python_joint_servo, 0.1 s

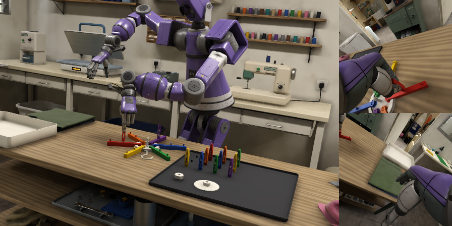R joints 21 116 -35 121 98 -17 3, 370 -390 222, 0 0 -100, 95 30 0, 96, tips 15 -12 123, 21 106 124, 4 106 125, -13 107 122. L joints 59 14 -56 82 5 -110 105, 525 128 78, 4 2 -100, -44 -90 -3, 0, tips 14 -37 123, 16 -57 125, 7 -44 63, -10 -38 59. Torso joints 507. Base. Camera 1321 1367 489, -63 -75 -22, -78 62 9
right.servo_j([0.367, 2.019, -0.611, 2.114, 1.717, -0.298, 0.049])
right.gripper.move(0.096)
right.move_thumb(0.015, -0.012, 0.123)
right.move_index(0.021, 0.106, 0.124)
right.move_middle(0.004, 0.106, 0.125)
right.move_ring(-0.013, 0.107, 0.122)
left.servo_j([1.030, 0.248, -0.977, 1.425, 0.083, -1.918, 1.824])
left.gripper.move(0.000)
left.move_thumb(0.014, -0.037, 0.123)
left.move_index(0.016, -0.057, 0.125)
left.move_middle(0.007, -0.044, 0.063)
left.move_ring(-0.010, -0.038, 0.059)
torso.move(0.507)
base.move(0.000, 0.000, 0.000)

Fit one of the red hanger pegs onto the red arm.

right.servo_j([0.367, 2.020, -0.610, 2.114, 1.717, -0.298, 0.049])
left.servo_j([1.025, 0.247, -0.979, 1.415, 0.081, -1.906, 1.827])
left.move_thumb(0.019, -0.066, 0.109)
left.move_index(0.022, -0.028, 0.110)
left.move_ring(-0.010, -0.037, 0.059)
